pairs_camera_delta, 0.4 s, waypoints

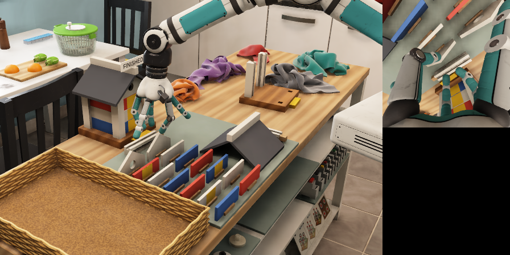R -108 -5 1322, -8 92 37, -79 -28 54, 44, tips 0 -30 147, 111 -36 131, 17 24 147, -18 24 147, -112 -37 130. Base. Camera 696, 1 -89 -45

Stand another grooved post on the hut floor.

position x=-54 y=+13 z=+8 rotation rx=+3.4 ry=+1.4 rz=-2.6 grip=+2 thumb thumb_x=+0 thumb_y=-1 thumb_z=+0 index index_x=+2 index_y=-1 index_z=-2 middle middle_x=+0 middle_y=+0 middle_z=+0 ring ring_x=+0 ring_y=+0 ring_z=+0 little little_x=-2 little_y=-1 little_z=-2 | base forward=+0 left=+0 turn_left=+0.0
